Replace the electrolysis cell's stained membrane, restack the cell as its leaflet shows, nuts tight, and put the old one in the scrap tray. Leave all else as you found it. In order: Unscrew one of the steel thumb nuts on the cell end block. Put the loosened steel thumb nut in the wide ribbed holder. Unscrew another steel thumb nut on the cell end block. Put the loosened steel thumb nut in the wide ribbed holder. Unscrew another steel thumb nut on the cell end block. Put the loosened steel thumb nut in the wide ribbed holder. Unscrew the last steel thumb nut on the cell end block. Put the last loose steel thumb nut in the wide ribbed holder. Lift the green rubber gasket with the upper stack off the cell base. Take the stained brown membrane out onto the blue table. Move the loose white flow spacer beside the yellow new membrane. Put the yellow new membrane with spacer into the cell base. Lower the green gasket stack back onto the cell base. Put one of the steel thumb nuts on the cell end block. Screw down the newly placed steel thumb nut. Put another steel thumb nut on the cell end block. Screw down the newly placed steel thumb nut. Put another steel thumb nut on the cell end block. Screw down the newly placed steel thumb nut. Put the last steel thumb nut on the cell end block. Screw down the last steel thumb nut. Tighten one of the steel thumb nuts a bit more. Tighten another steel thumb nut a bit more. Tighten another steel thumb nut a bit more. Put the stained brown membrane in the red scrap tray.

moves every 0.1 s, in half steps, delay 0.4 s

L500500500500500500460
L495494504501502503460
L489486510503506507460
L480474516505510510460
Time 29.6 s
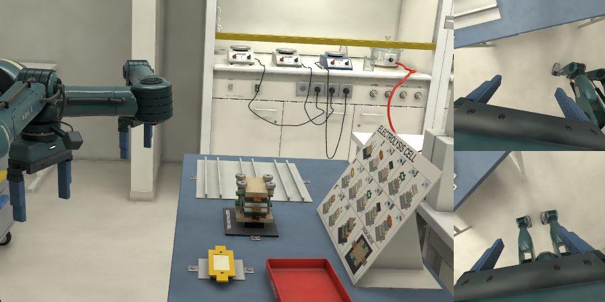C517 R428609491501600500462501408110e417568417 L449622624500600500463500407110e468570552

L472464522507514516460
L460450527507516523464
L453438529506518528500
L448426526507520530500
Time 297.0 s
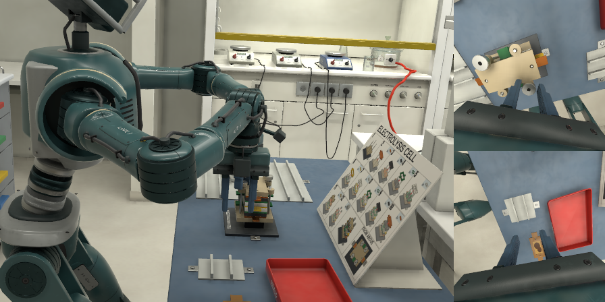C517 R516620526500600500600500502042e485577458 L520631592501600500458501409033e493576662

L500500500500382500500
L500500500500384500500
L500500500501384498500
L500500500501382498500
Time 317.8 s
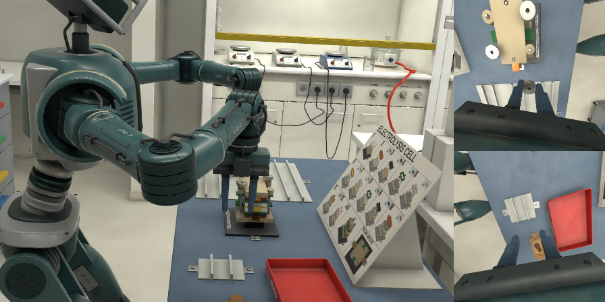C517 R516620526500600500600500502042e485578458 L521623622500600501402500521024e478573686

hold
L499502497
L500498500500500500500
hold
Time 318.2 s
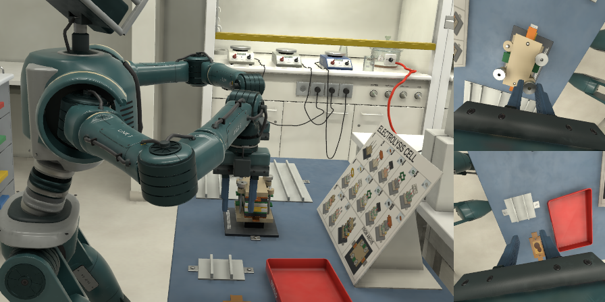C517 R516620526500600500600500502042e485578458 L521625606501600500401501485024e487572674

hold
hold
hold
L495504508
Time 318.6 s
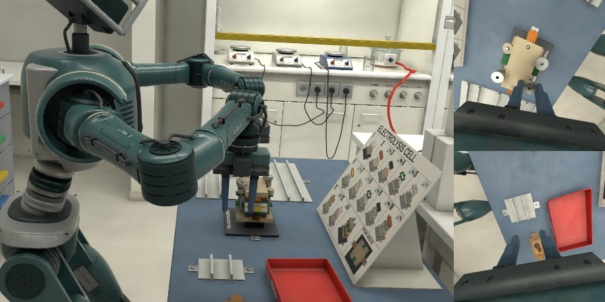C517 R516620526500600500600500502042e485578458 L521626605501600500402501482024e488573673

L490510515500498500500
L492514516
L495512511
L498512506
L499512502
L498512499
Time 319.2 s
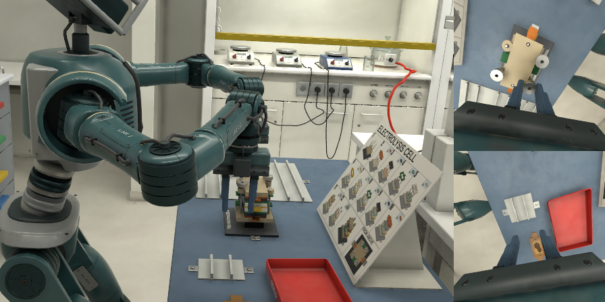C517 R516620526500600500600500502042e485578458 L521626606501600500402501482024e487573674

L500512500500508500500
L500510500500546500500
L502506501500588500500
L502506501500612500500
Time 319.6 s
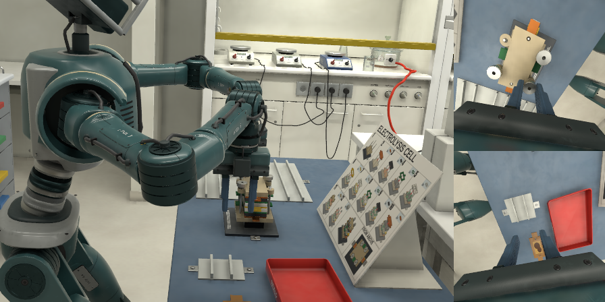C517 R516620526500600500600500502042e485578458 L520629608501600500402501482024e486575675

L500506500500618500500
L501506498500620500500
L501506498500620500500
L501506498500618500500e501498498
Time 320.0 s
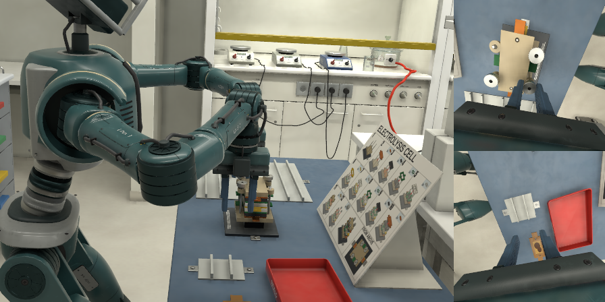C517 R516620526500600500600500502042e485578458 L520630608501600500401501512024e486575675

L501506498500618500500
L501506498500618500500
L501504498499618502500
L501504498499620502500
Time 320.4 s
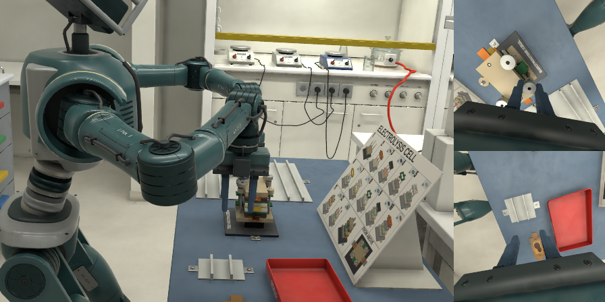C517 R516620526500600500600500502042e485578458 L520630608501600500443500582024e486575675

L501504498500620500500
L501504498498618499500
L501504498497618501500e500498500
L501504498499620502500
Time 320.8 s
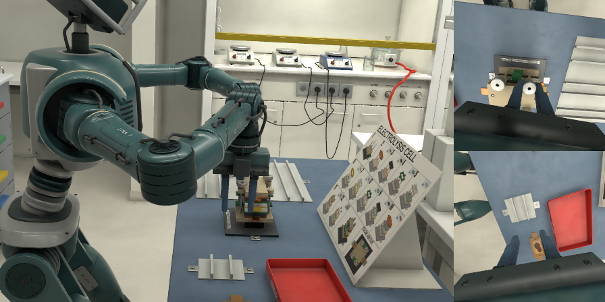C517 R516620526500600500600500502042e485578458 L520630608501600500522499597024e487575675

L503504499500618500500
L503504499499618502500
L503504499499618502500
L503504499500618500500
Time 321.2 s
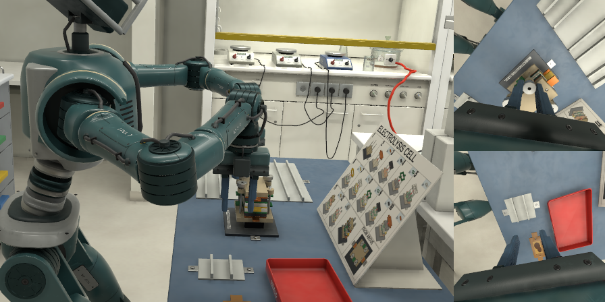C517 R516620526500600500600500502042e485578458 L520630608501600500588499548024e486575675

L503504499500618500500
L503504499500618500500e502494501
L503504499500618500500
L503504499500620500500
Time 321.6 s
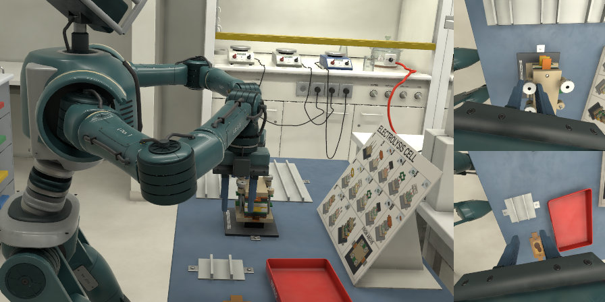C517 R516620526500600500600500502042e485578458 L520630608501600500594499467024e486575675

L503504499499620502500
L503504499499618502500
L503504499500618500500
L503504499498618499500
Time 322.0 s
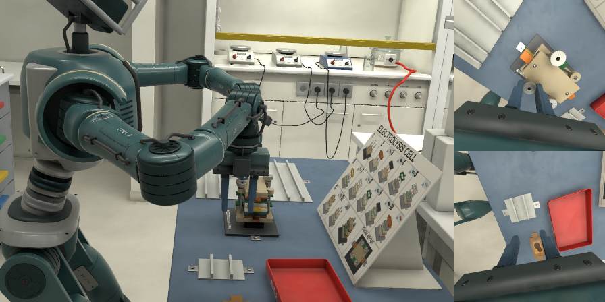C517 R516620526500600500600500502042e485578458 L520630608501600500538500408024e486574675

L503504499500610500500
L503504499500572500500
hold
hold
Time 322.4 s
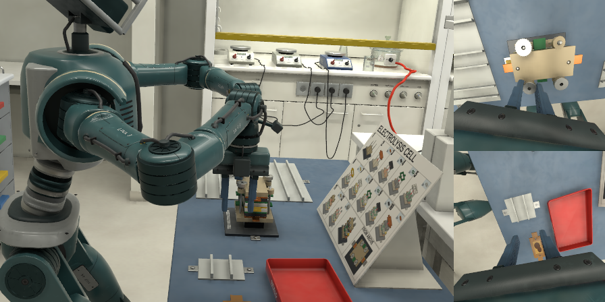C517 R516620526500600500600500502042e485578458 L520630608501600500457501410024e486574675

hold
L503504499500502500514
L503504499500502500509
hold
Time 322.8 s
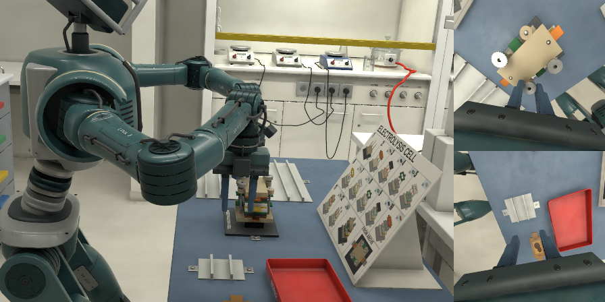C517 R516620526500600500600500502042e485578458 L520630608501600500417501444024e486575675

hold
L498498499498474499500
L500498500500430500500e501494503
L500498500500396500500
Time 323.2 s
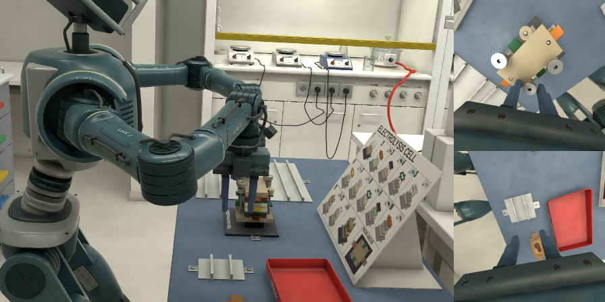C517 R516620526500600500600500502042e485578458 L520631608501600500417501445033e487575675

L500498500500384500500
L500500500500384500500
L500502500500384500500
L500500500500382500500
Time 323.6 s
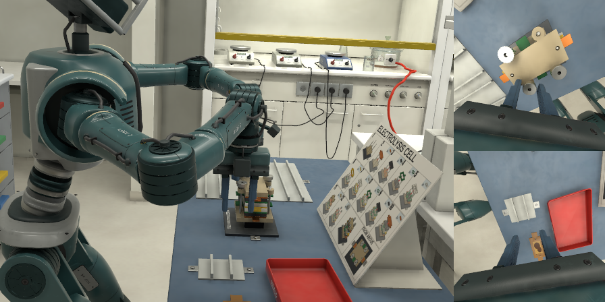C517 R516620526500600500600500502042e485578458 L520630608501600500438501421033e486575675

L500500500500382500500
L500500500500384500500e502494501
L500500500500384500500
L500500500500384500500
